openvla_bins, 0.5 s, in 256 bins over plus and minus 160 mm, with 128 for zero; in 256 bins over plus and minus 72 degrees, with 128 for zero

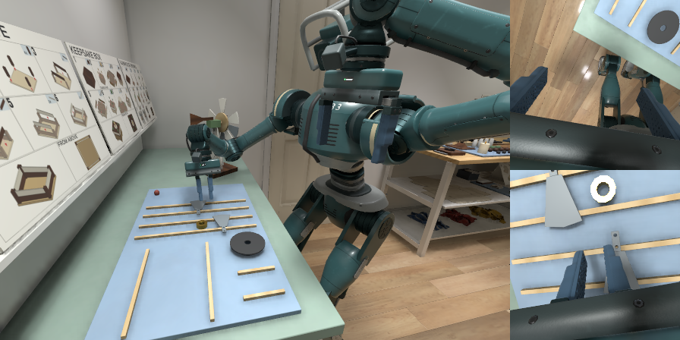R -164 88 782, 10 99 7, -95 11 -28, 22. L 160 -42 405, -4 94 35, -48 -32 81, 110. Base. Camera 1209, 4 -94 -34

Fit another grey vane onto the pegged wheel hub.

111 145 129 130 131 133 52 128 128 128 128 128 128 255 128 128 128
